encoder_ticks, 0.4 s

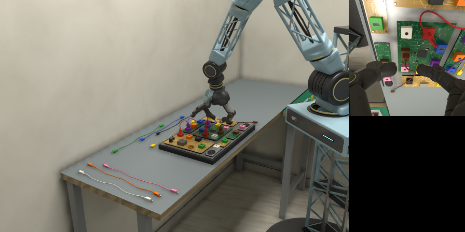R joints 2 29 -42 132 12 27 2, 384 -339 111, -17 -17 -97, 61 -79 4, 34, tips 0 -30 158, 30 124 156, 0 28 160, -30 125 156. Torso joints 497. Base. Camera 1036 1105 739, -27 -89 -36, -95 30 -3
2072,2383,1573,3547,2182,2354,2069,34,0,-30,158,30,124,156,0,28,160,-30,125,156,497,0,0,2048

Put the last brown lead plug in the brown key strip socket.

2090,2351,1580,3544,2200,2376,2037,33,0,-29,158,30,125,157,0,27,160,-30,125,157,497,0,0,2048
